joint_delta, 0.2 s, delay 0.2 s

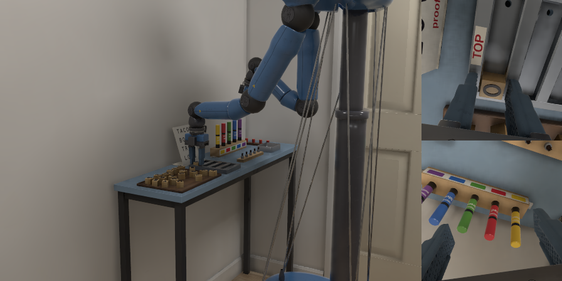R joints 26 -9 138 0 -110 -35, 372 -357 224, 29 -14 -95, -13 97 -19, 94. L joints -31 27 58 0 -85 105, 516 -45 33, 0 0 -100, -96 28 0, 35. Torso joints 765. Base. Camera -67 2035 531, 24 -95 -18, -97 -24 0

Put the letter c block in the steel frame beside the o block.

L500497520500484500498 B500500500
